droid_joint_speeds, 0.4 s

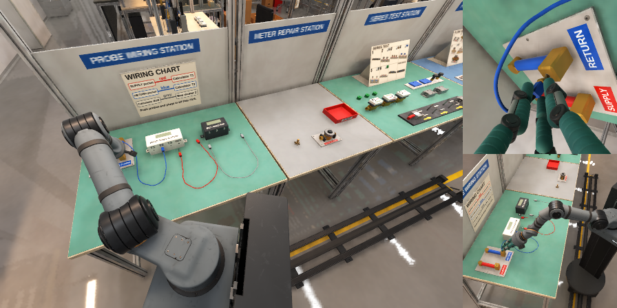R joints 13 32 66 87 3 -21 -83, 655 -482 101, 51 -51 -69, -49 49 -72, 18. Torso joints 881. Base. Camera -50 93 861, 10 -64 -76, -99 -15 0

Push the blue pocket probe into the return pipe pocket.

[0.01, -0.01, 0.14, -0.08, 0.03, -0.06, 0.01, 0.93, 0.000, 0.000, 0.000, 0.000]
